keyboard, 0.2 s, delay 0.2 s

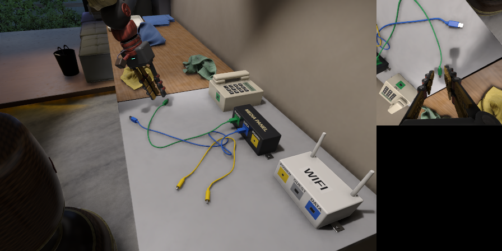R -108 401 691, 36 93 3, -86 31 40, 30. Camera 1175, 1 63 78, 100 -1 0

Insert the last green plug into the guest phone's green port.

> d7 f6 s2 i3 j6
